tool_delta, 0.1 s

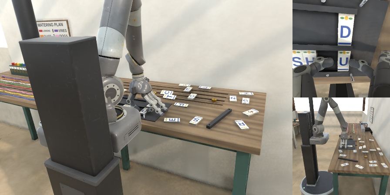R -49 512 1057, 6 100 -3, 88 -7 -47, 41, tips 0 -34 158, 30 119 162, 0 31 160, -30 123 159. Base. Camera 1382, -2 38 92, 100 6 0

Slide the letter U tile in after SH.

R501501490500500499499t500500500i500506494m500500501r500502498 B500500500
